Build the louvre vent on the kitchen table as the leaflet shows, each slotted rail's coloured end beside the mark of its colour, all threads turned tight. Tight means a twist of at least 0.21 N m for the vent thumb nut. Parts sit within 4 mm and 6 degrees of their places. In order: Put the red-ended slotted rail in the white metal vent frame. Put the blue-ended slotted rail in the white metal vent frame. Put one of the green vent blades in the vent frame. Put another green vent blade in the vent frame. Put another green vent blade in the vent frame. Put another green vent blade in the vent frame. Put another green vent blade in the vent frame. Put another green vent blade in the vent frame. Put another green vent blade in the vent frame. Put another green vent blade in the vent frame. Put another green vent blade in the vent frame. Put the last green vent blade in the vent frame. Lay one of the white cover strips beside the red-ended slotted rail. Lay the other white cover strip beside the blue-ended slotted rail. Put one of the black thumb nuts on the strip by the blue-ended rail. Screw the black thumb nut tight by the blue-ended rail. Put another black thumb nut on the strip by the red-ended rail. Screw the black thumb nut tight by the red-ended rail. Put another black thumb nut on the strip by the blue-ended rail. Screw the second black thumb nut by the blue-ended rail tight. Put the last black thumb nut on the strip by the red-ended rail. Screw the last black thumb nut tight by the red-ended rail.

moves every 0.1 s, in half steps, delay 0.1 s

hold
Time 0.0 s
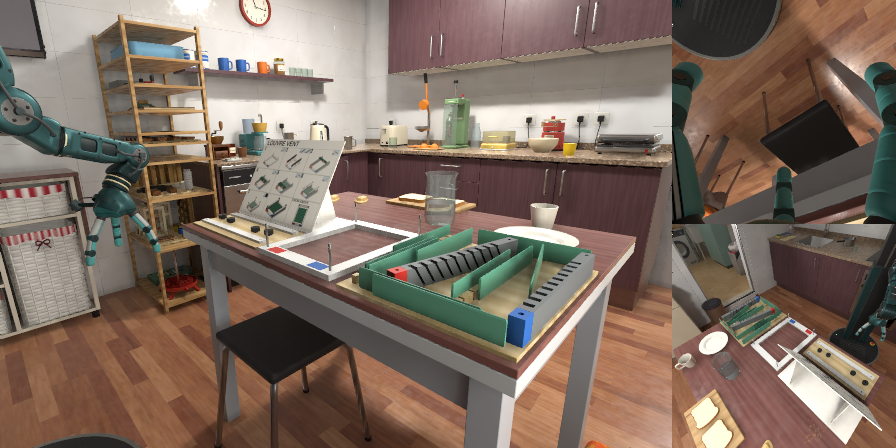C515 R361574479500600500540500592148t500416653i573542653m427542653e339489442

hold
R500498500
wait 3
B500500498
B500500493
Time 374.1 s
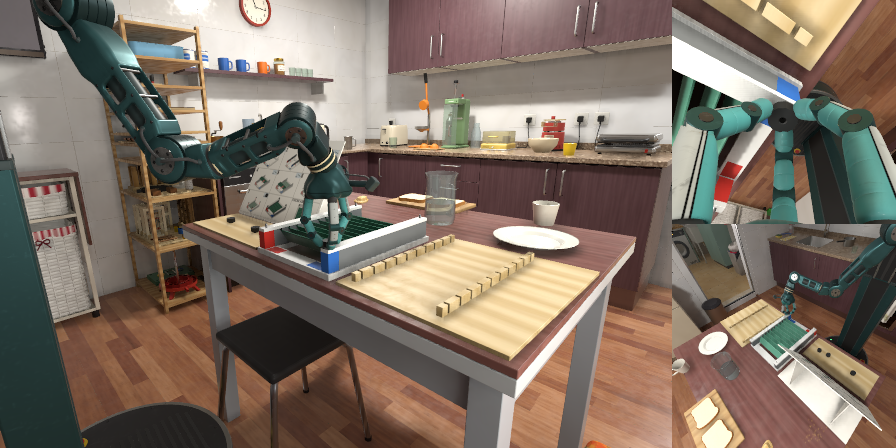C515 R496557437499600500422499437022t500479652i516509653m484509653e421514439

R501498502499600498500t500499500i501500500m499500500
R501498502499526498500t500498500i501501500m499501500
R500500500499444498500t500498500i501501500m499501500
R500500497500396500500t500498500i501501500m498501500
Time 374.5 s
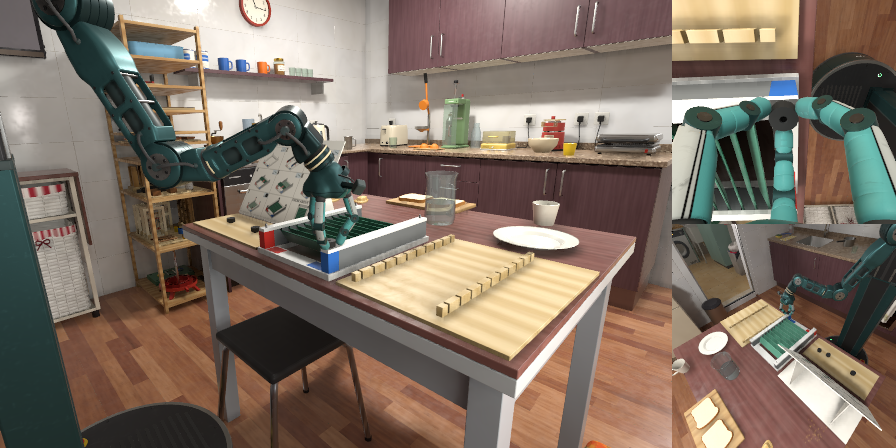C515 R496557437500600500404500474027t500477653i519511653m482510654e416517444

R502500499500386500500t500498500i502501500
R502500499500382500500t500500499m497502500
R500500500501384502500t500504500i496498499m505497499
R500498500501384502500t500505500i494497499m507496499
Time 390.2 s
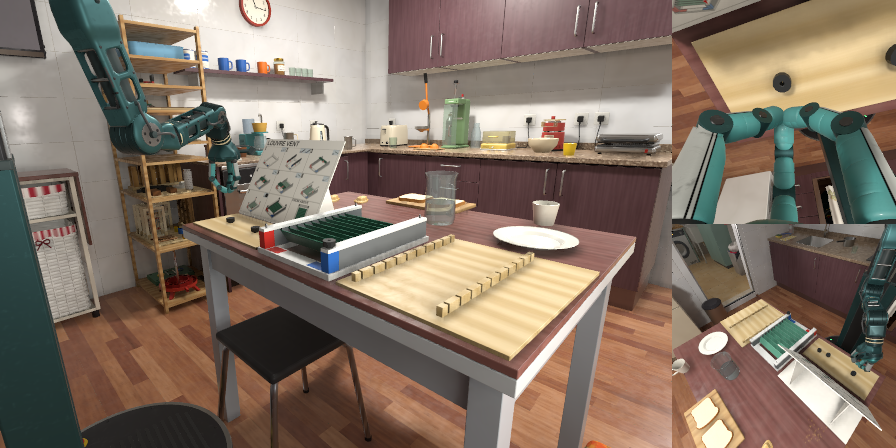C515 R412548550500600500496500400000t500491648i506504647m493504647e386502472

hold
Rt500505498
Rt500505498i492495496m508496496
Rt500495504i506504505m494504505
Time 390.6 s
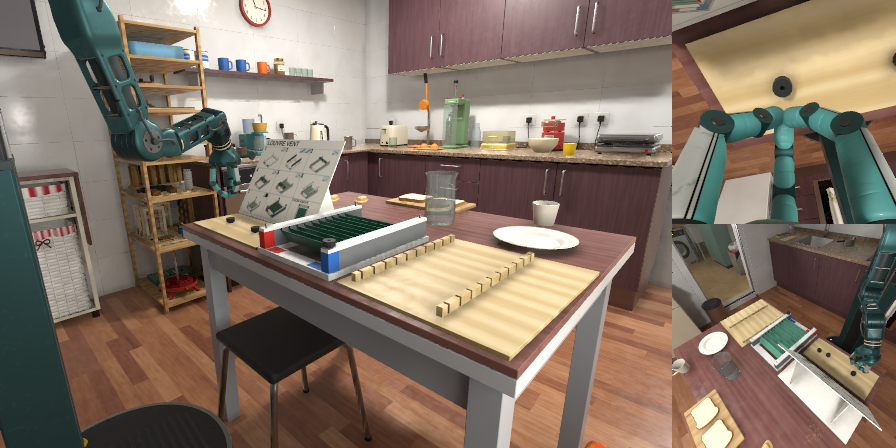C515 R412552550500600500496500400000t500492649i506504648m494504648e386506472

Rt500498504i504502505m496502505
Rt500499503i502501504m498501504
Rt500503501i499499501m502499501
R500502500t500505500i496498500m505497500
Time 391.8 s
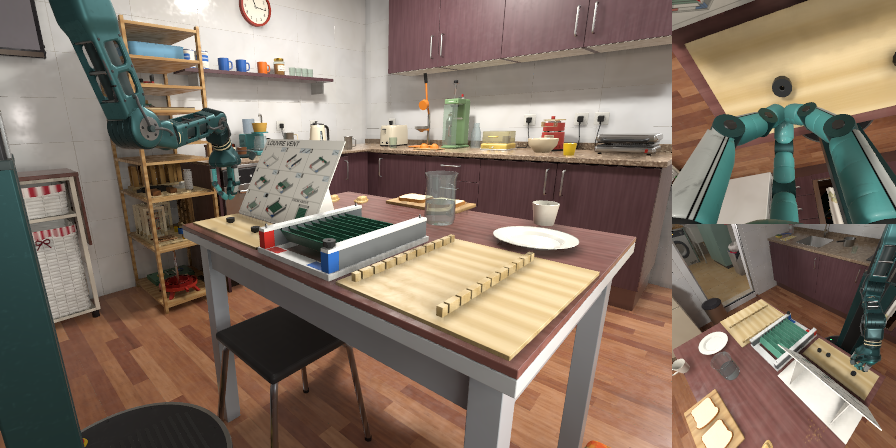C515 R412553550500600500496500400000t500493653i507504653m493504654e386499471

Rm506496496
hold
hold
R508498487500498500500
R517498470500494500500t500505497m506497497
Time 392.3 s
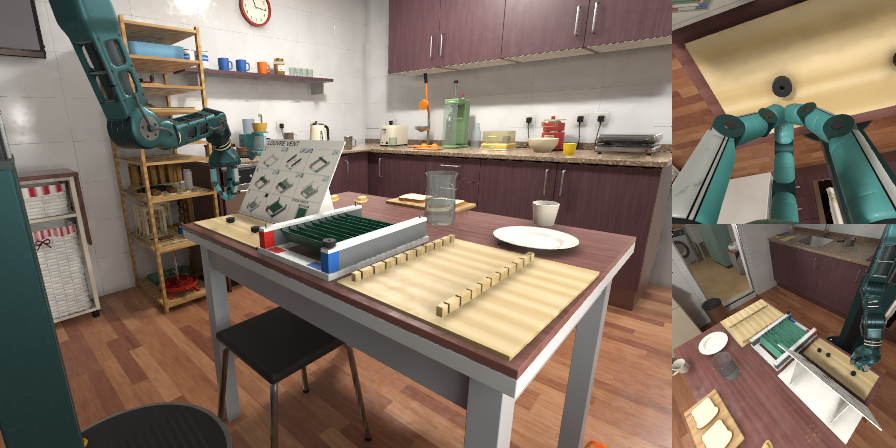C515 R412553550500600500496500400000t500493653i507504653m493504653e386499471

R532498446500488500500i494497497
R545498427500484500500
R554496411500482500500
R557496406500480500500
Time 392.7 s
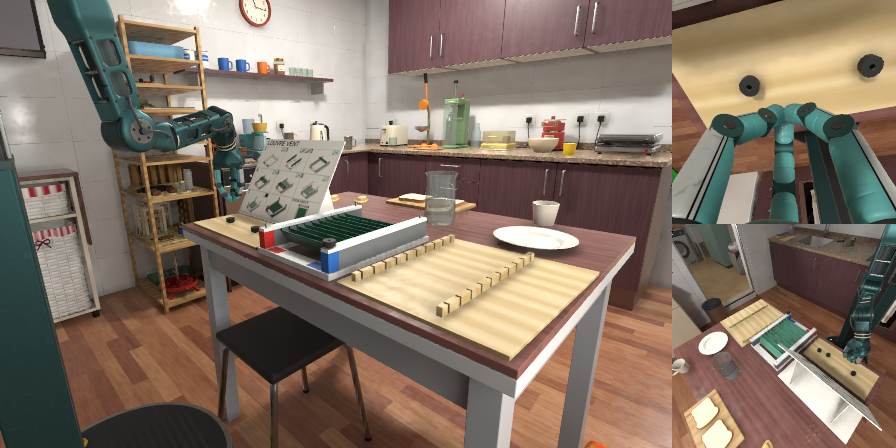C515 R419552538500600500505500400000t500493653i507504653m493504653e386500465

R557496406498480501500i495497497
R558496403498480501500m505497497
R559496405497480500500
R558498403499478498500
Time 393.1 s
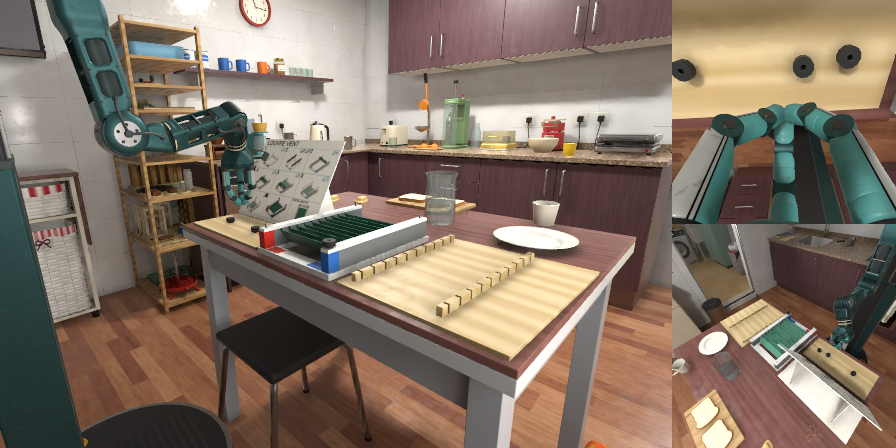C515 R431551518500600501519501402000t500493653i507504653m493504653e385501458

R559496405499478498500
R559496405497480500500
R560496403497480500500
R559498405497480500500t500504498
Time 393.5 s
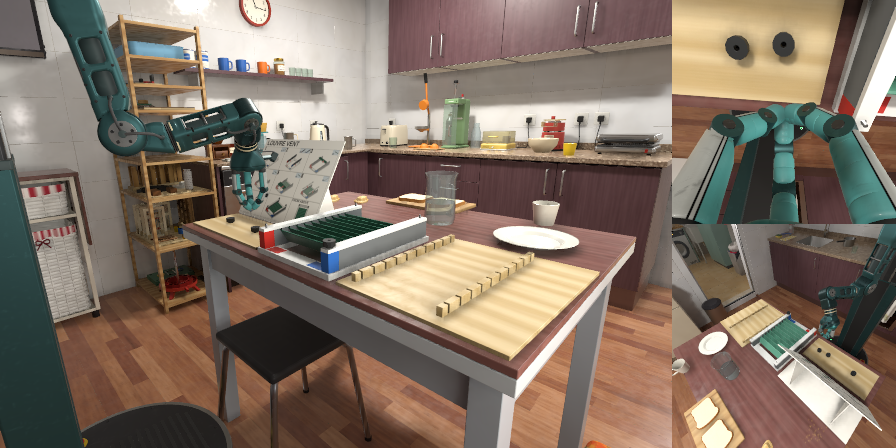C515 R443550499500600501533501406000t500493653i507504653m493504653e388501455

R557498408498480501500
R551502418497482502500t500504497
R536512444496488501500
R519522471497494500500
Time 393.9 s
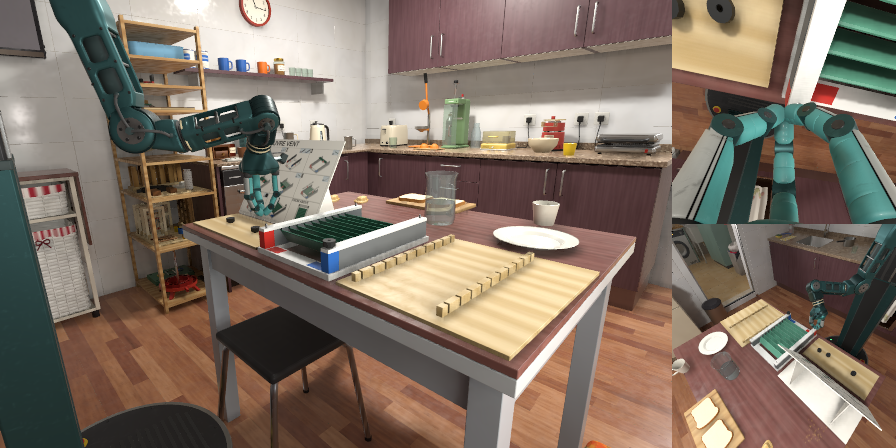C515 R454551481500600501546501411000t500492653i507504653m493504653e396500454

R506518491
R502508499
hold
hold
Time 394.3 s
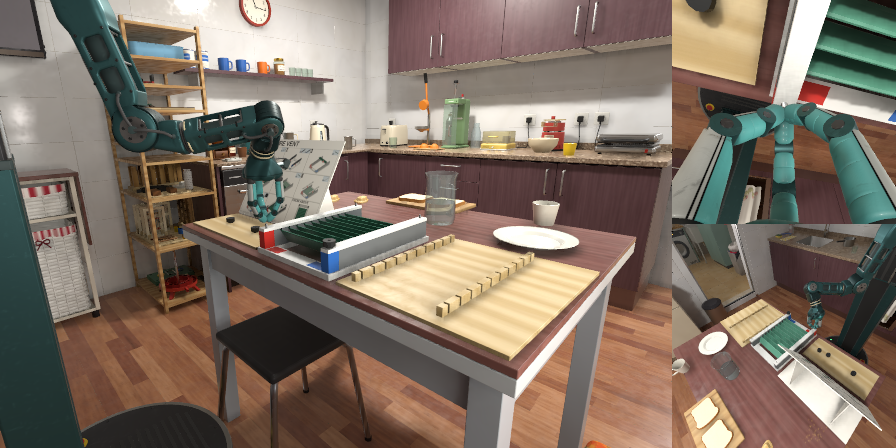C515 R455554479500600501547501412000t500492652i507504653m493504653e398499453

R492500513t500504498i496498497m504498497
R483502530t500498499i501501498m499501498
R466506555t500486500i511507500m488507500
R454506576500502500500t500482499i518510500m482511500
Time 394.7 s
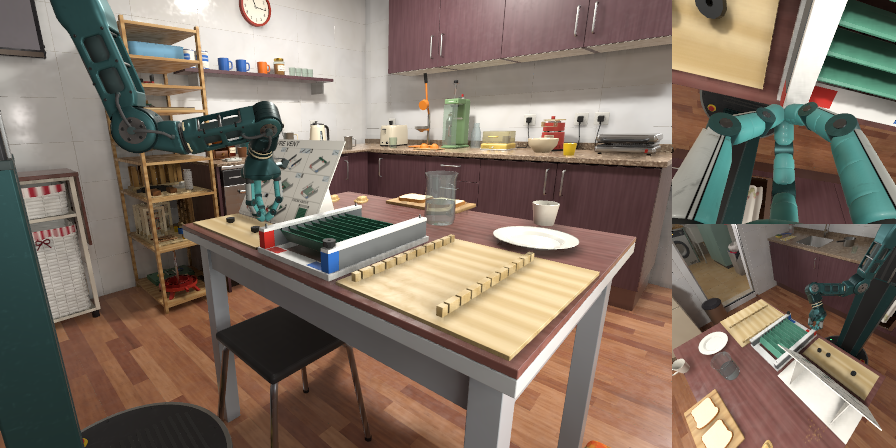C515 R453554483500600500547500412001t500491652i508504652m492504652e397499454

R443508592t500481500m483510501
R441508598500502500500t500489500
R438508598t500495501m496502500
R441508598502502499500
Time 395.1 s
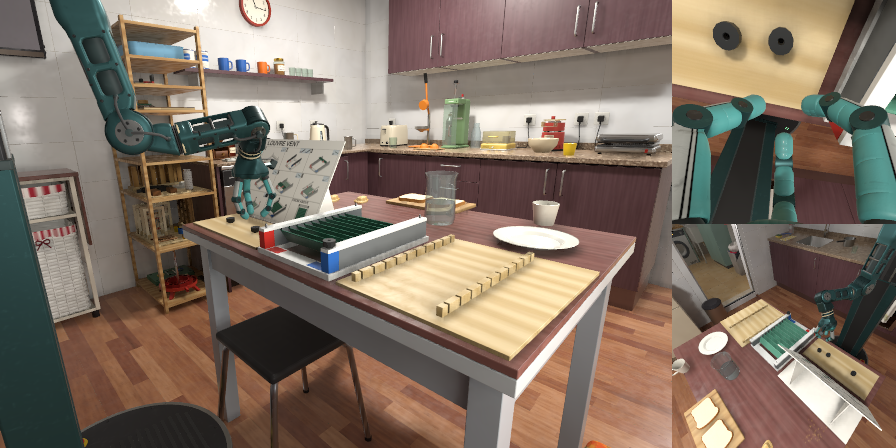C515 R441556501500600499546499411040t500471652i524514652m475514653e391500456

R441508598t500501500
R439508599
R440508601501502502500i499500500m501499500
R440508601
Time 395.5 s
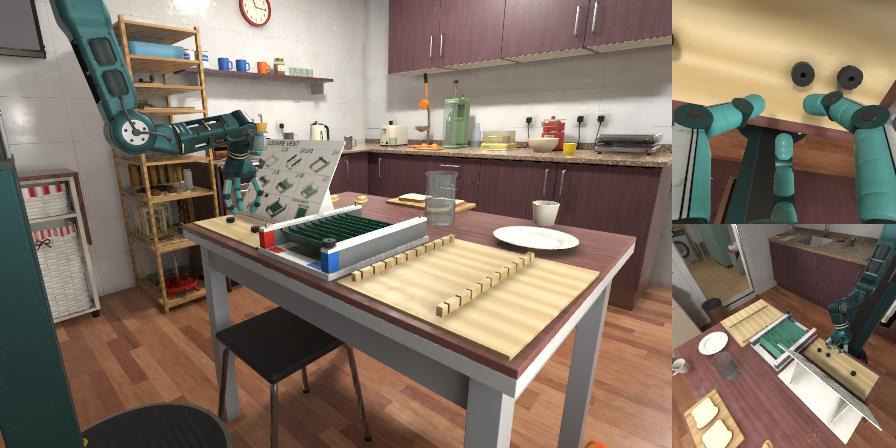C515 R429557521500600499545499411041t500472652i525514652m475514653e388500460

R442508600503502500500
R442510597
R445516590503502500500
R452524580
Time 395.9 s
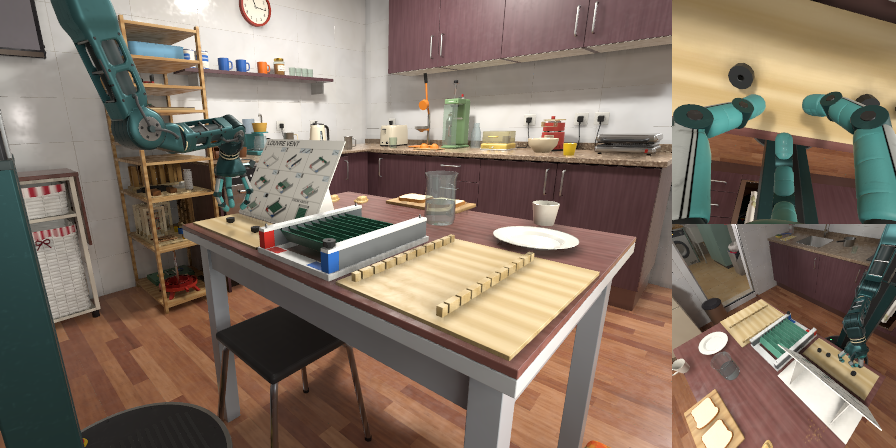C515 R417559541500600499544499410039t500472652i524514652m476514653e389499469

R471532551
R488534524
R498522504
hold
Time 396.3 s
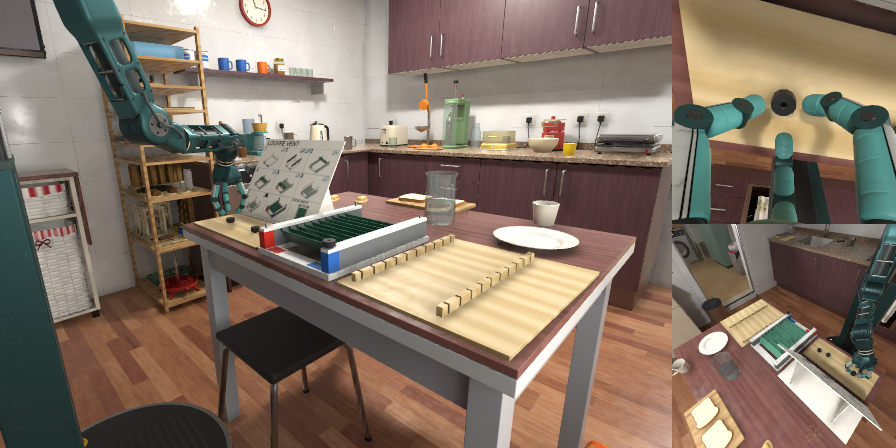C515 R411566550500600499544500410039t500472652i524514652m476514653e390497476

R502500499
hold
R500502500
R500512500
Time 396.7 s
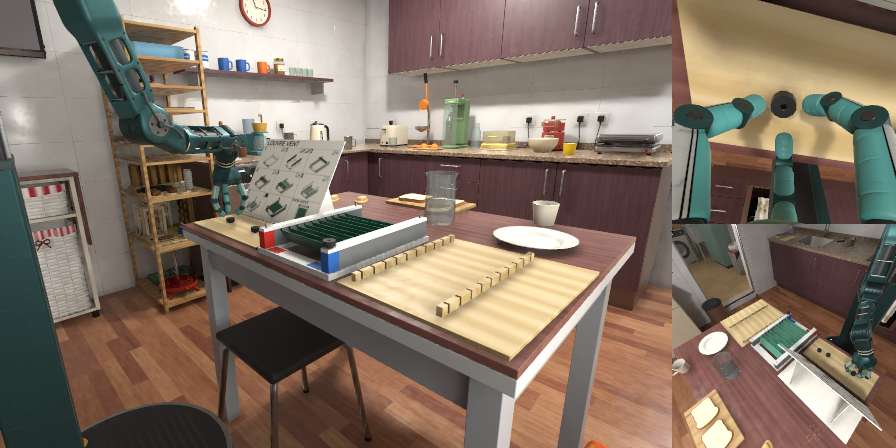C515 R411566550500600500544500410039t500472652i524514652m476514653e390497476

R500522500
R500528500
R500528500499502498500
R500518500
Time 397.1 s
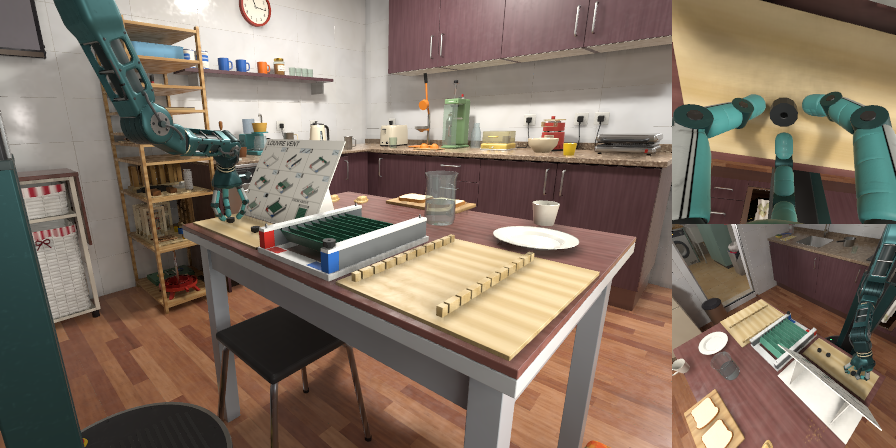C515 R411570550500600500544500410039t500472652i524514652m476514653e390496477

R500506500500500500500
hold
Rt500502500i498499500m503498500
Rt500504500i496498500m505497500
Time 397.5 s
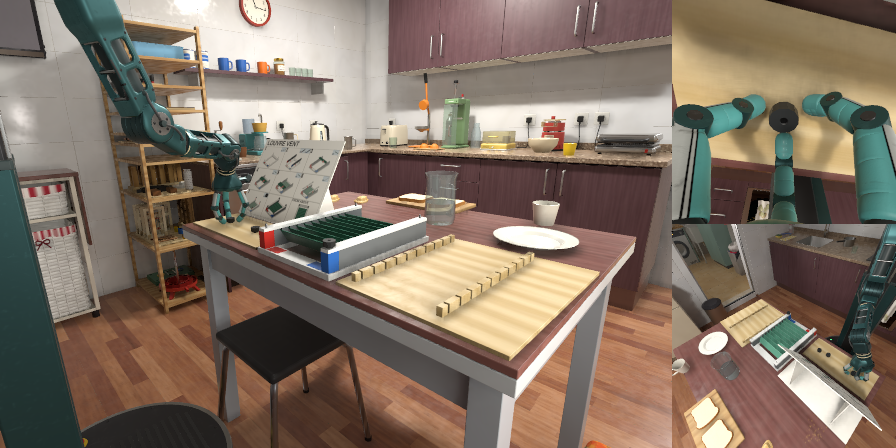C515 R411572550500600500543500410039t500472652i524514652m476514653e391496477

Rt500504500
Rt500504500i496498500m505497500
Rt500504500i496498500m505497500
Rt500504500i496498500m505497500
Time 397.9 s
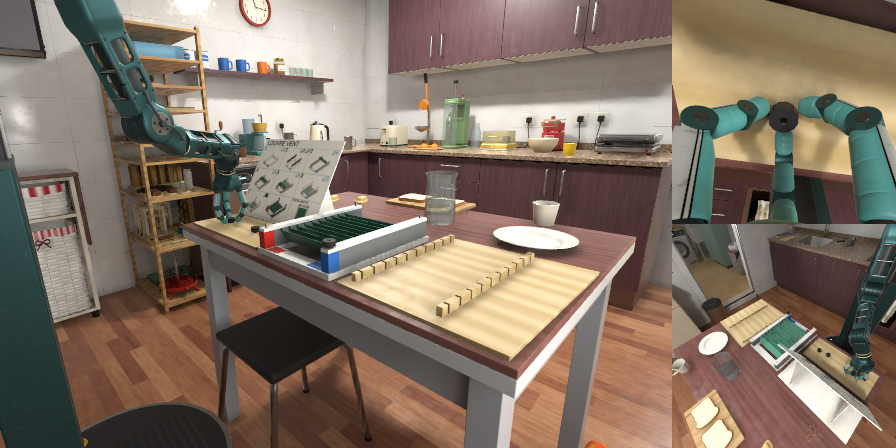C515 R411572550500600500543500410029t500477652i520512652m482511653e391496477

Rt500504500i496498500m505497500
Rt500501500i499499500m502499499
Rt500505498i493496497m508496496
Rt500510495i487492493m514492492
Rt500513494i483490491m517490490
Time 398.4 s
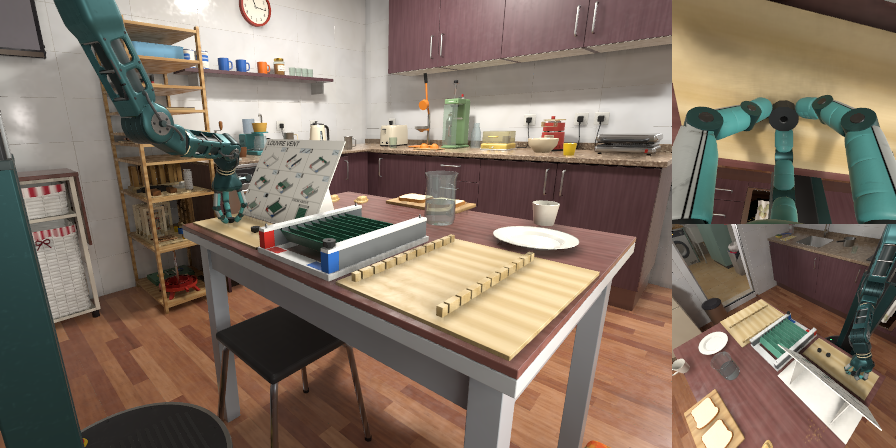C515 R411572550500600500543500410024t500479653i518511653m484509653e391496477

Ri484491491
hold
Rt500508497i490494495m511494494
hold
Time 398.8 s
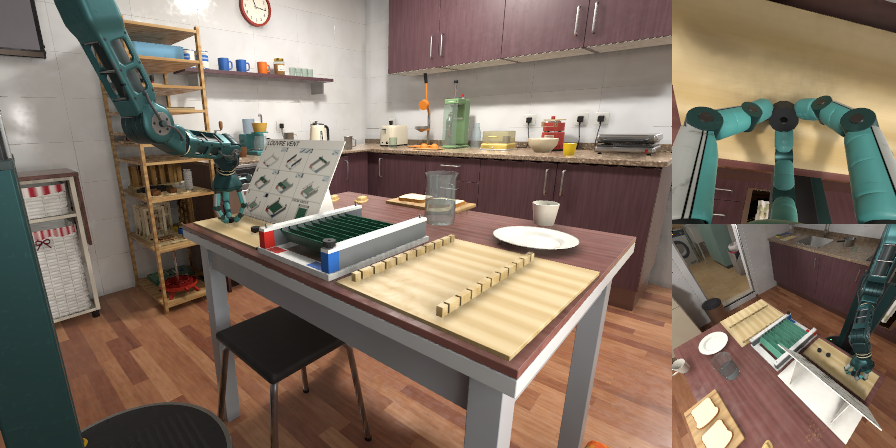C515 R411572550500600500543500410022t500480652i517510652m485509652e391496477

hold
hold
hold
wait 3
R500486500
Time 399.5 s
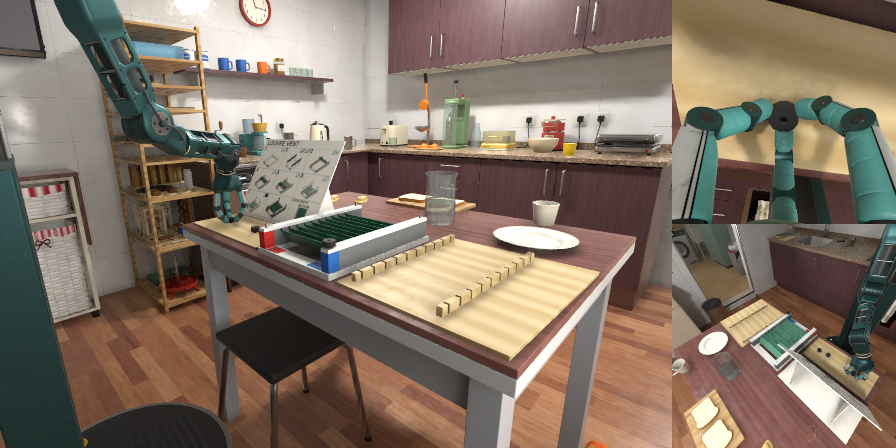C515 R411572550500600500543500410022t500479652i517510652m485509652e391496477

R501468502
R500442500
R500424497
R510416483t500509496i489493494m512493494
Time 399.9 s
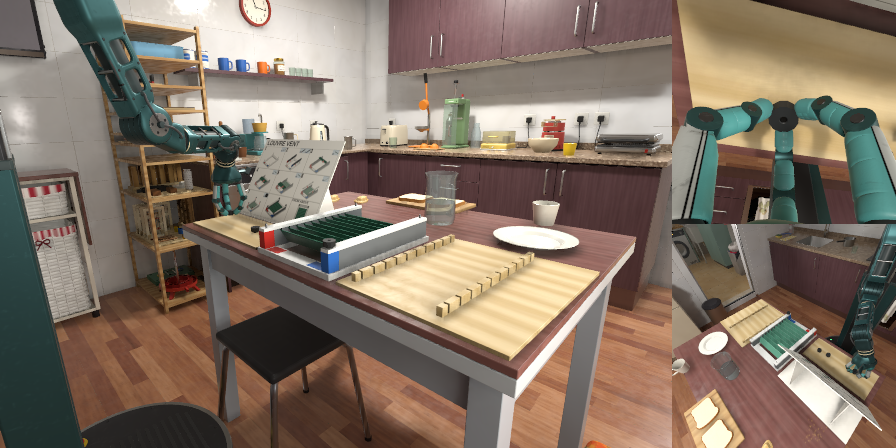C515 R411566550500600500543500410022t500479652i517510652m485509652e390497476

R521422465t500510495i487492493m513492493
R537452438t500512495i486491492m515491492
R551480418t500512494i485491491m516491491
R557498406i485491492
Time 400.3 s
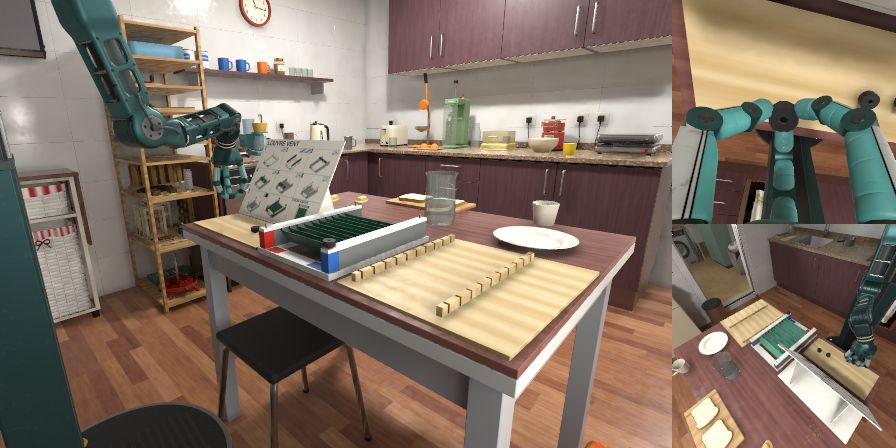C515 R416551542500600500543500410022t500480652i517510652m485509652e389498471

R559500405
R557502406
R557500406
R557500406
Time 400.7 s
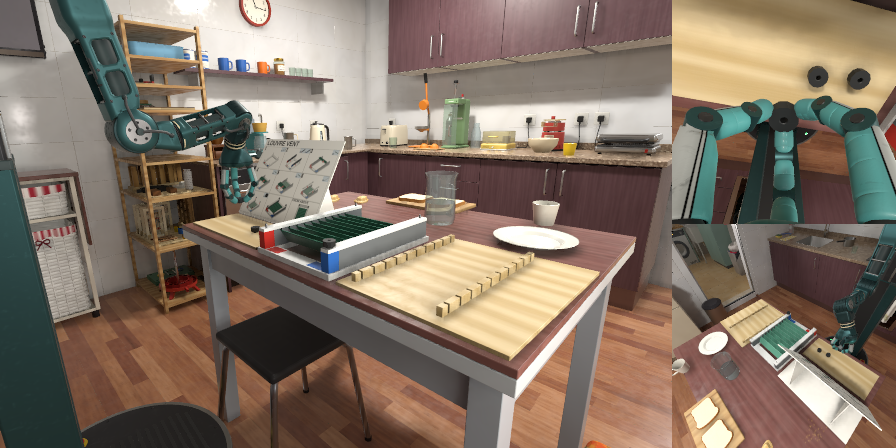C515 R428550522500600500543500410021t500480651i517510652m485509652e389500462

R557500406
R557502406
R559502405
R559500405
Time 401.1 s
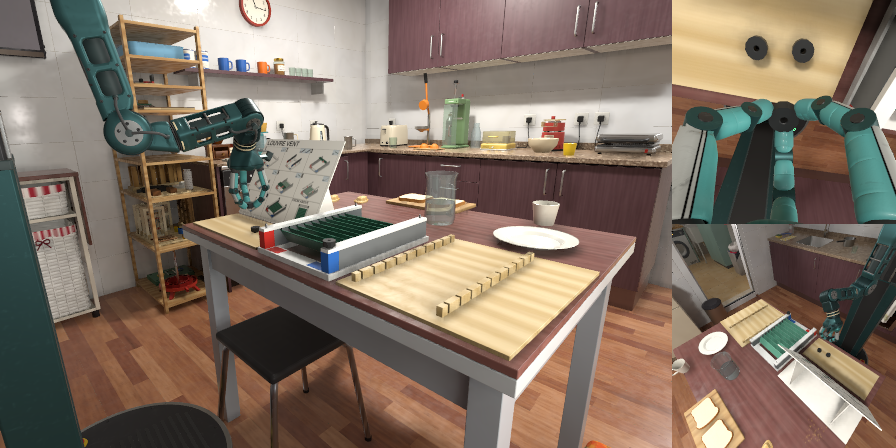C515 R440550503500600501543501410021t500480651i517510652m485509652e389501457

R557500408
R555502412
R549506422
R532516446
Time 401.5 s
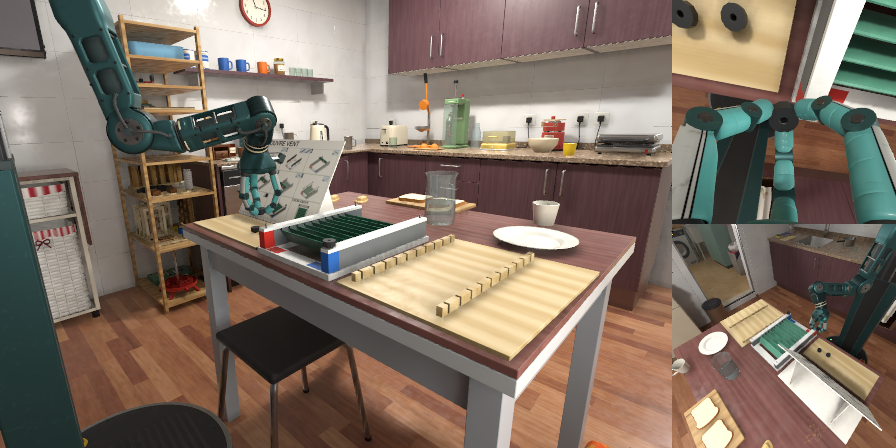C515 R451551484500600501543501410021t500480651i517510652m485509652e394500454

R518522474
R507518492t500508497i490494495m511493494
Rm511493494
Rm511493494
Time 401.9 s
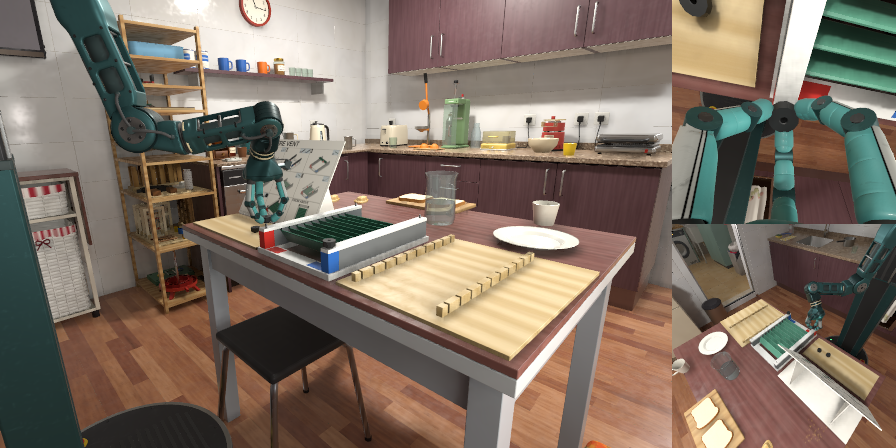C515 R455554479500600500543500410022t500480652i517510652m485509652e398499453

Rm510493495
hold
R499502498499500498500
R498506497500500497500
R499510498500500497500
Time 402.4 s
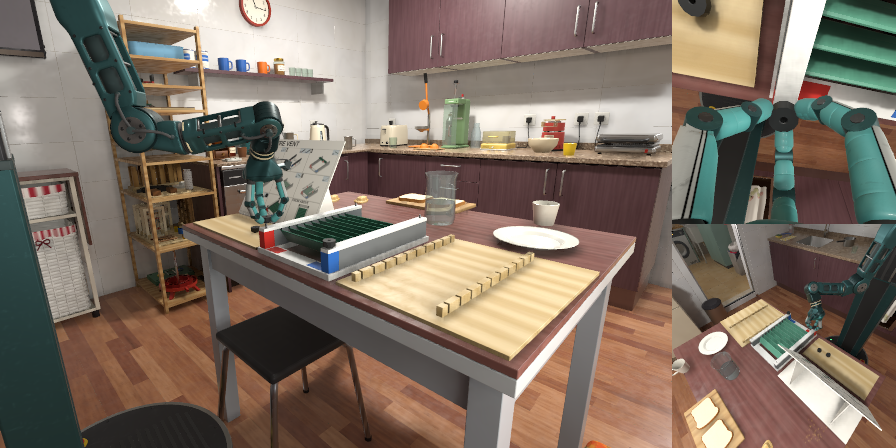C515 R455554479500600500543500410022t500479652i517510652m485509652e397499453

R500512500500502500500
R498508501500516500500
R500504500500532500500
R500502500500540500500
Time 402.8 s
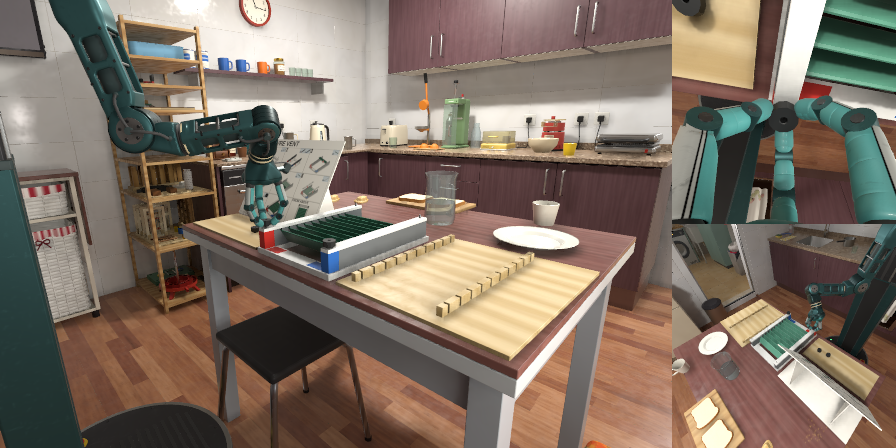C515 R455556479501600499542499409022t500479652i517510652m485509652e396500453

R500502500500542500500t500509496i488492494m512492493
R500500500499542498500t500511495i487492493m514491492
R500500500499540498500t500512494i485491492m515490491
R500502500500524500500t500510496i488492494m513491493
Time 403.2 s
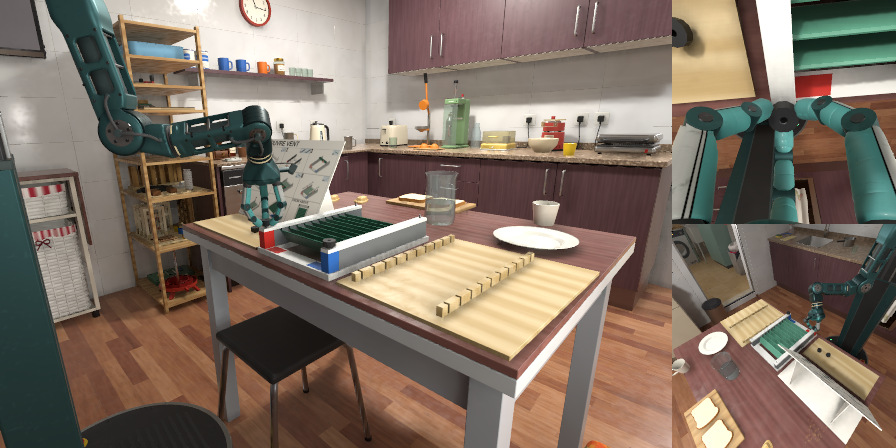C515 R455556479501600499515499401022t500480652i517510652m485509652e391501452

R500500500502510499500t500508497i490493495m510493495
Ri490493495m510493495
Rt500509496i489493494m511492494
Rt500506497i492495496m508494496
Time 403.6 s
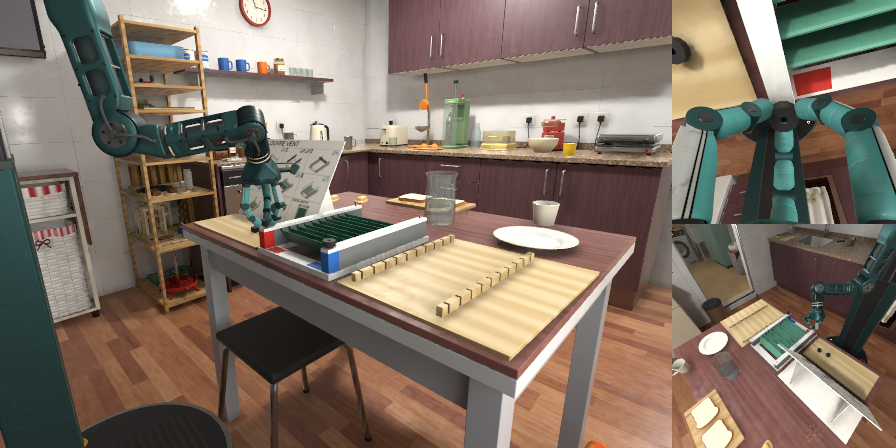C515 R455556479501600499501499400022t500480652i517510652m485509652e389501452

Rt500502499i497498499m503498499
Rt500499500i501500500m499500500
Rt500499500i501501500m499501500
Rt500498500i502501500m498501500
R500502500t500498500i502501500m498501500
Rt500498500
Rt500499500m498501500
Rm497502500
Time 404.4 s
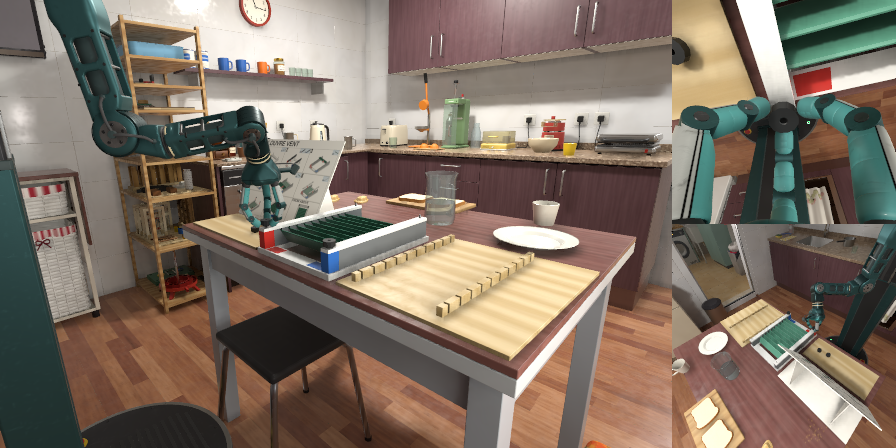C515 R455556479502600499501499400029t500476652i520512652m482511653e389501452

R501496502501500502500
R501494502501494504500t500501501m499501500
R503496500500468503500
R503498500500438500500t500502500i498499500m503498500
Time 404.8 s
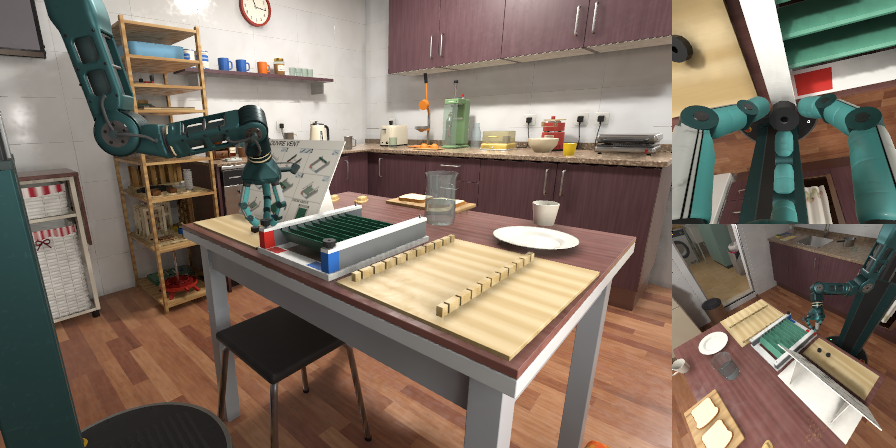C515 R455556479500600500504500400031t500476652i520512652m479512653e390501452

R501500502500422500500t500506500i496498500m505497500
R501498502501432502500
R500500500501496502500t500505500i496498500m505497500
R500500500500566500500t500502499i499499499m503498499
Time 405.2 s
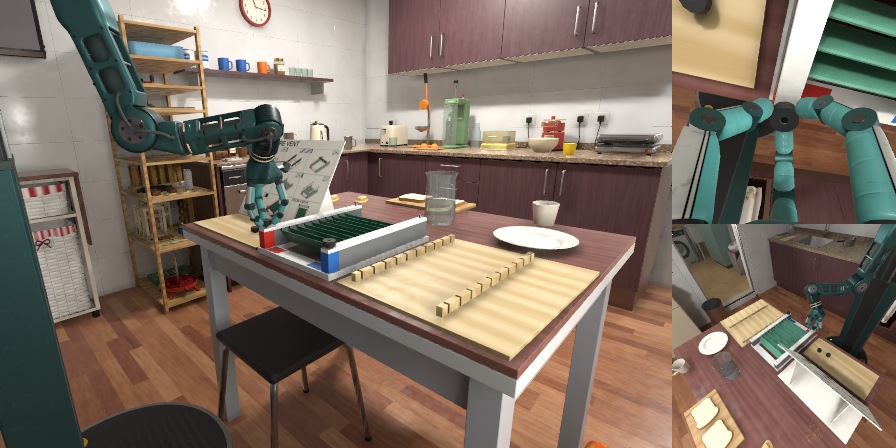C515 R455555479500600500548500412025t500480653i518510653m482510653e398499453

R499500498500608500500t500505497i495497497m508495496
R499500498500616500500t500509496i490494495m512493494
R500500500500616500500t500511495i488493494m513492493
R500500500500616500500t500508497i491495496m509495495
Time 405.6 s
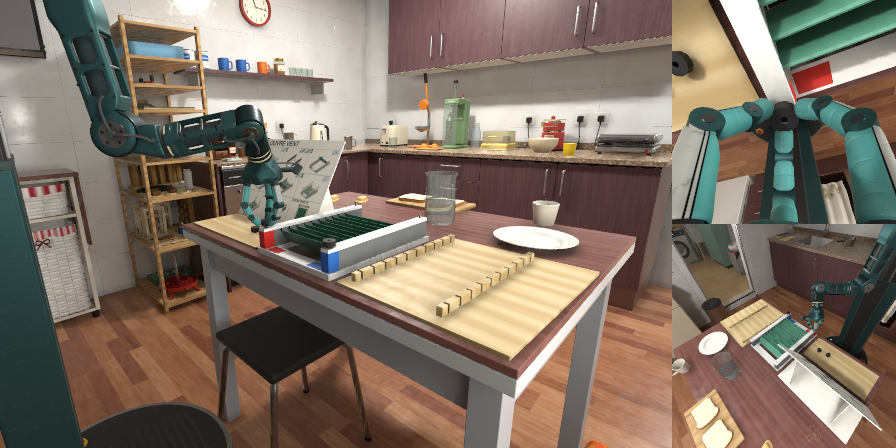C515 R455556479500600500489500401023t500480653i518510652m483510653e388501452

R500500500499614498500t500502499i498499499m503498499
R500498500500604497500t500499500i501501500m499500500
R500498500500538497500t500498500i502501500m499501500
R500500500499456498500t500498500i502501500m498501500
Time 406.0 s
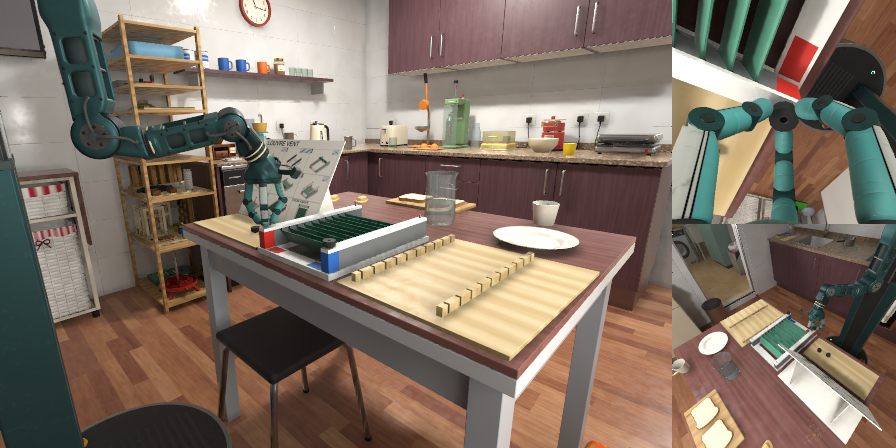C515 R455556479499600500419500442025t500479653i518511652m482510653e378502450

R500500500500404500500t500497500i502501500m498501500
R500500500500388500500
R501500502502384499500i501500500
R501500502500384500500t500502499i499500500m503499499
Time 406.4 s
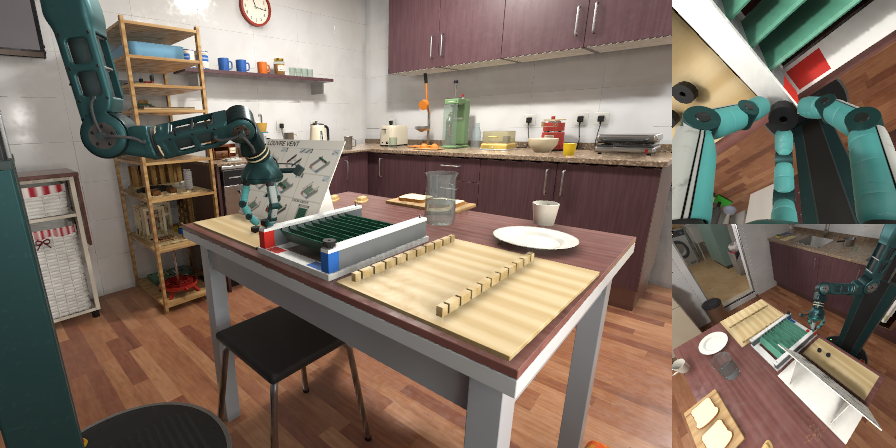C515 R455556479500600499470499405030t500476653i520512652m480511653e383502451

R503498500501384502500t500506499i496498500m506497499
R502498499500386503500
R500500500501448502500t500505500i496498500m501500500
R500500500501536502500t500501499i498499499m503498498
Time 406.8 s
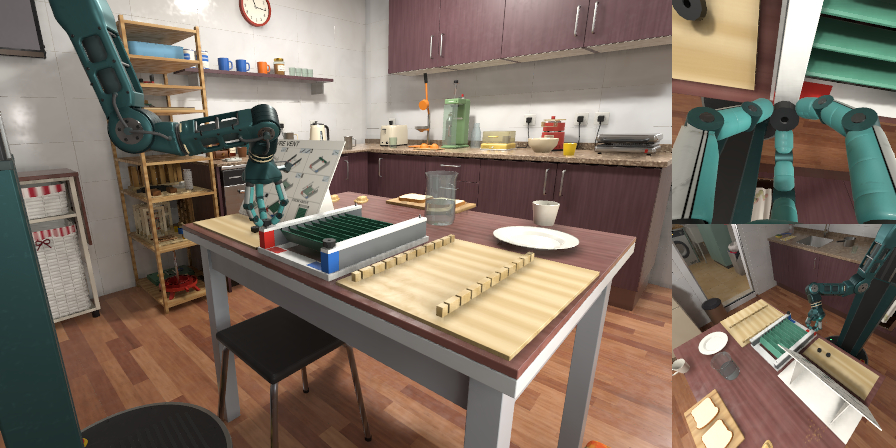C515 R455556479501600500540500408025t500480652i519511653m483510653e396500453

R500500500498598501500t500504498i494497497m508495496
R499500498498616501500t500507496i490494495m513492493
R500500500500616500500t500509496i489494494m514492493
R500500500499616498500t500508496i490495495m511493494
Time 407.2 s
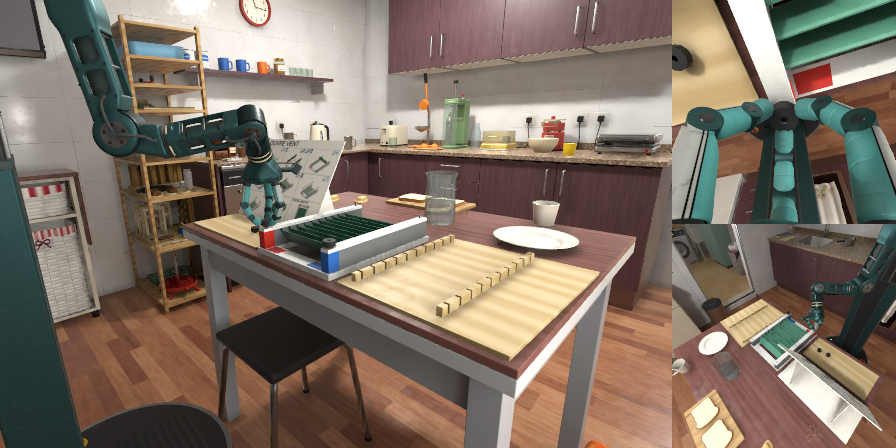C515 R455556479499600499494499400023t500480652i517510652m483510652e389501452

R500500500499612498500t500503499i496498498m505497498
R500500500500608497500t500499500i501500500m499500500
R500498500500562497500t500498500i501501500m499501500
R500500500500484497500t500498500i502501500m498501500
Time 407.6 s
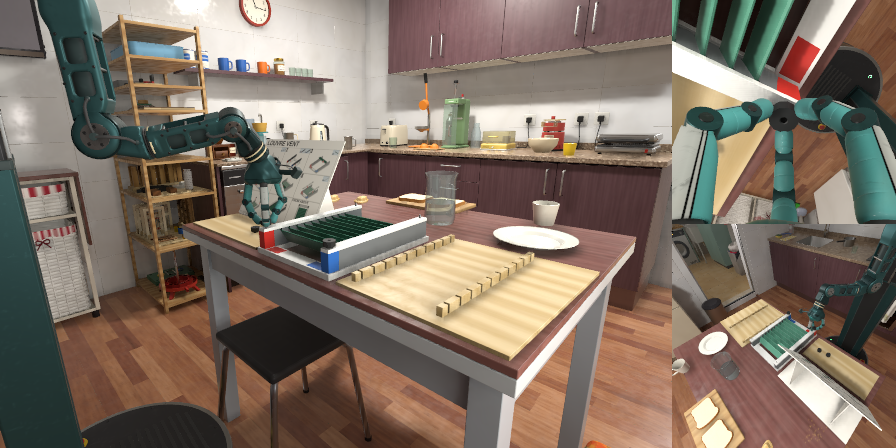C515 R455556479499600500420499439025t500479652i518510652m482510653e379502451

R500500500500420500500t500498500i502501500
R500500500500392500500
R501500502500386500500
R503500500500384500500m498501500
